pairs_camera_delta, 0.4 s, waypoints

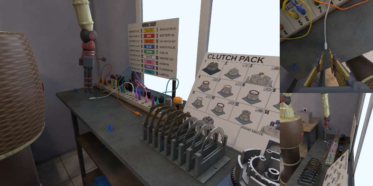R -281 -25 940, -8 95 29, 21 30 -93, 20. Camera 330, -3 -95 -31

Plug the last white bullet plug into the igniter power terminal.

position x=+29 y=+35 z=+20 rotation rx=+0.2 ry=+0.9 rz=-0.2
